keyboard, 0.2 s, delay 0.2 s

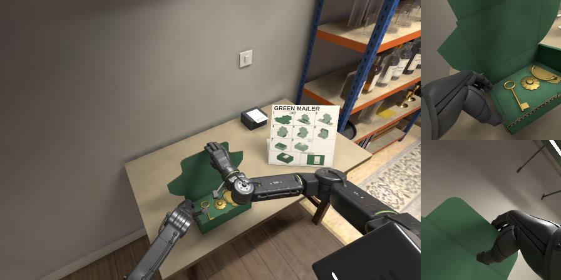R -50 625 583, -40 52 75, -24 -85 46, 54, tips 13 7 105, 17 73 105, 4 74 105, -10 74 102, -23 75 91. L -120 801 442, 31 94 14, 43 -1 -90, 57, tips 12 -4 105, 18 -74 106, 4 -73 105, -11 -75 102, -23 -77 91. Base. Camera 1672, -5 68 73, 100 8 0

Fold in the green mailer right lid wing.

R> d3 f3 s5 i6 j3 z3 thumb 0 -10 0 index 0 6 0 middle 1 1 0 ring 0 5 0 little 0 5 0 L> z2
